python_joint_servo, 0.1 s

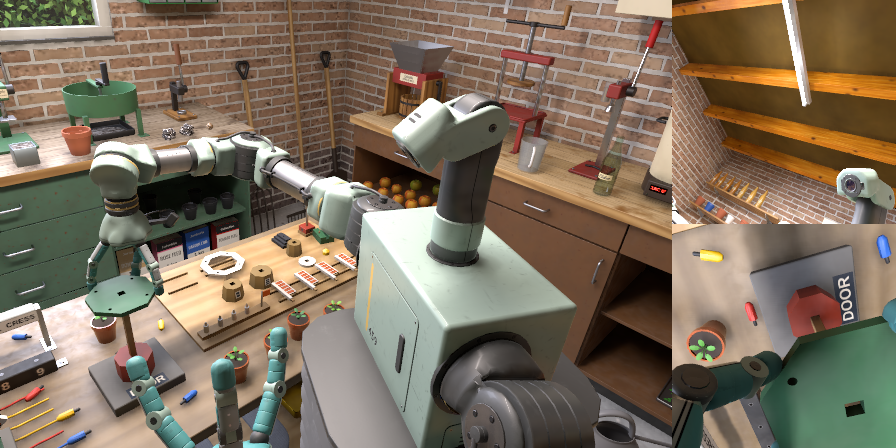R joints 99 65 -91 93 -123 116 98, 485 -420 227, 2 5 -100, 31 95 5, 90, tips 0 -10 146, 65 36 148, -65 36 148. L joints 15 22 -10 135 -30 34 -89, 340 115 475, 5 -56 82, -6 82 57, 142, tips 0 82 147, 71 -41 147, -71 -41 147. Torso joints 401. Base. Camera 340 469 813, -27 -84 -48, -96 28 5
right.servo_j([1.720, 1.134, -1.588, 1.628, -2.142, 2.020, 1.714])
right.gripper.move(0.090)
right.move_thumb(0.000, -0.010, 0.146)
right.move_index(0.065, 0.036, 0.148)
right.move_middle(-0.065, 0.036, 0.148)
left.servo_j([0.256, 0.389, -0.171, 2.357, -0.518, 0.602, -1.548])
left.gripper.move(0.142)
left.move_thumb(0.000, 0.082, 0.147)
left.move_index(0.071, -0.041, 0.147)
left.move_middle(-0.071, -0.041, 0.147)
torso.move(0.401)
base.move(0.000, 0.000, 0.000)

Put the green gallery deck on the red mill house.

right.servo_j([1.704, 1.136, -1.584, 1.631, -2.140, 2.002, 1.722])
right.gripper.move(0.076)
right.move_thumb(0.000, -0.005, 0.144)
right.move_index(0.049, 0.030, 0.151)
right.move_middle(-0.049, 0.030, 0.151)
left.servo_j([0.257, 0.388, -0.171, 2.356, -0.518, 0.603, -1.549])
